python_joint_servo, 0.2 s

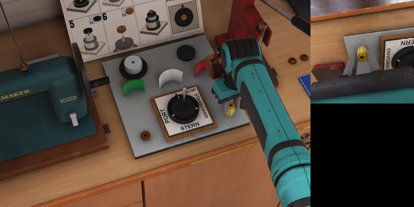R joints 0 4 97 0 78 -15, 700 0 57, 0 0 -100, -26 97 0, 27. Camera -4 323 1222, 54 -8 -84, -17 -99 -1
arm.servo_j([-0.001, 0.074, 1.699, -0.003, 1.364, -0.257])
arm.gripper.move(0.027)

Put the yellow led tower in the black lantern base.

arm.servo_j([-0.001, 0.076, 1.698, -0.004, 1.366, -0.257])
arm.gripper.move(0.000)
